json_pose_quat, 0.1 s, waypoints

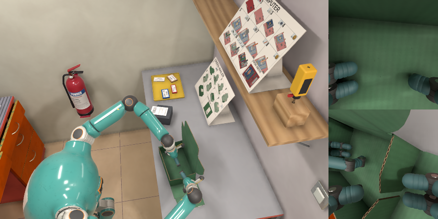R 639 -1 70, -1 76 -65, 51 -56 -65, 40, tips 0 -29 130, 12 28 130, -12 28 130. L 603 167 10, 21 8 -97, 20 -98 -4, 55, tips 0 36 134, 12 -36 136, -12 -36 135. Base. Camera 489 -702 1404, 5 68 -73, 99 -13 -5
{"right": {"position": [0.639, -0.001, 0.070], "rotation": [0.402, -0.876, -0.245, -0.108], "gripper": 0.040, "thumb": [0.000, -0.029, 0.130], "index": [0.012, 0.028, 0.130], "middle": [-0.012, 0.028, 0.130]}, "left": {"position": [0.603, 0.167, 0.010], "rotation": [0.029, -0.989, -0.100, -0.108], "gripper": 0.055, "thumb": [0.000, 0.036, 0.134], "index": [0.012, -0.036, 0.136], "middle": [-0.012, -0.036, 0.135]}, "base": [0.000, 0.000, 0.000]}

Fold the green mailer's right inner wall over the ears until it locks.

{"right": {"position": [0.645, -0.026, 0.075], "rotation": [0.385, -0.916, -0.109, -0.001], "gripper": 0.042, "index": [0.012, 0.027, 0.130]}, "left": {"position": [0.603, 0.169, -0.001], "rotation": [0.020, -0.989, -0.101, -0.107], "gripper": 0.059, "thumb": [0.000, 0.038, 0.135], "index": [0.012, -0.038, 0.135], "middle": [-0.012, -0.036, 0.140]}}
